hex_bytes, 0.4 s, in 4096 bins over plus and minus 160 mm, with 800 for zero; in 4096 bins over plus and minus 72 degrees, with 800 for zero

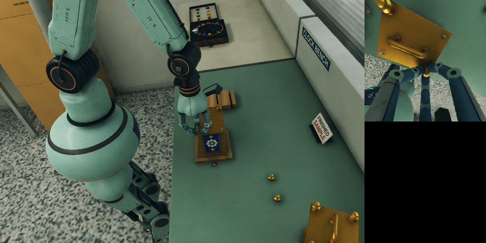R -57 610 636, -1 100 -1, -11 -1 -99, 10, tips 0 -13 146, 16 4 146, -8 5 145. Base. Camera 755, -11 66 74, 99 17 0

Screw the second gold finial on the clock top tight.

7FB80380880080493AE368008008007DC80F7EA80C801800800800800
